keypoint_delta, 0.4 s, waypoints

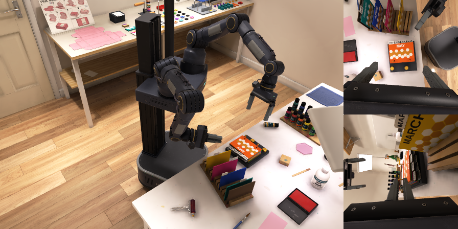R 244 978 976, 99 13 -8, -14 97 -21, 10. L 413 828 1011, -21 94 -26, -45 14 88, 110. Base. Camera 1826, 0 64 77, 100 0 0

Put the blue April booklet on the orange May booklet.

R485447413495529556495520535 L500501500501499500500500500 B500500500
